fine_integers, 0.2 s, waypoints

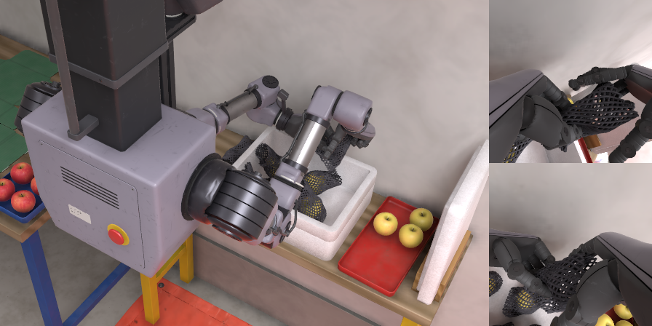R 595 -185 223, -7 26 -96, 98 -16 -12, 96, tips 15 -12 123, 26 105 124, 5 106 125, -11 40 66, -27 38 60. L 598 -160 197, -53 -84 -12, -84 49 25, 3, tips 15 -36 125, 21 -54 126, 5 -53 125, -11 -41 64, -27 -38 59. Base. Camera -654 -622 1376, 63 36 -69, 52 -85 3
59508,-18469,22339,-22123,-18529,-1629,9600,1529,-1239,12290,2592,10547,12442,500,10648,12542,-1132,4027,6587,-2703,3755,5958,59845,-15960,19698,10161,-13879,5684,262,1480,-3606,12468,2104,-5427,12575,500,-5310,12543,-1140,-4075,6418,-2716,-3810,5866,0,0,0

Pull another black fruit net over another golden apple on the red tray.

59501,-18459,22065,-22131,-18529,-1627,9541,1538,-1262,12334,2641,10540,12458,500,10675,12532,-1158,4016,6569,-2714,3775,5905,59853,-15965,19709,10160,-13876,5687,12,1550,-3905,12394,2108,-5255,12523,500,-5169,12478,-1142,-4074,6427,-2718,-3809,5874,-3,-1,0
